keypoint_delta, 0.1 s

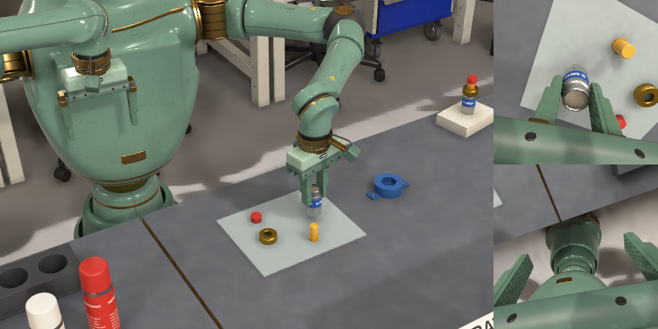R -297 750 1242, 0 100 0, -92 0 -39, 110. L 106 942 1264, 1 100 0, -76 1 -65, 31. Base. Camera 1004, -2 56 83, 100 3 0

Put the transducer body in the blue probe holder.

R500500500499500500499500500 L514465508524499520476499480 B500500500
